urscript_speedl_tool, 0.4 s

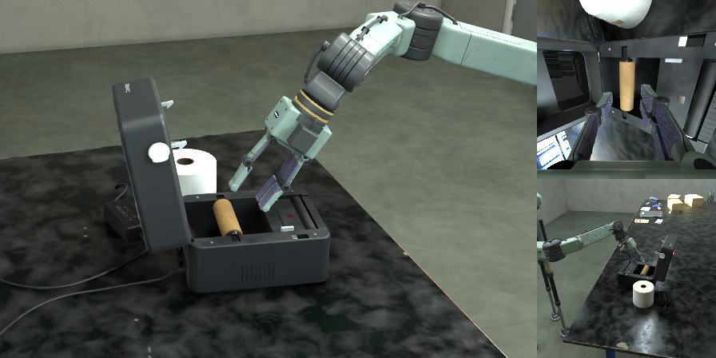R -5 633 1263, -56 82 -12, 80 57 18, 45. Camera 768, 1 44 90, 100 -3 0

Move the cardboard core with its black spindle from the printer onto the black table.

speedl(in_tool([0.006, 0.002, 0.108, 0.00, 0.00, 0.00]), a=5)
rq_move(160)
